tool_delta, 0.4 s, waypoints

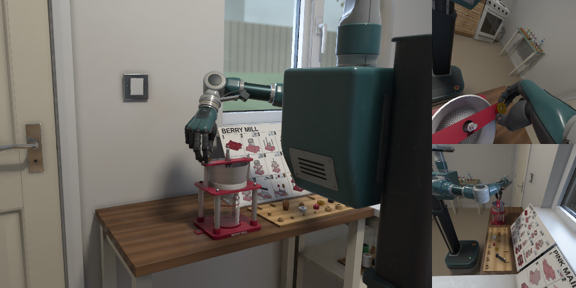R -25 220 1023, 1 100 1, -36 1 -93, 20, tips 14 29 125, 24 64 126, 6 63 126, -10 40 66, -21 39 59. Base. Camera 445, 0 18 98, 100 -2 0

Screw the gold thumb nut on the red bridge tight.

R504499499499500594485t502511496i499496498m500496497r500500496l500500497 B500500500
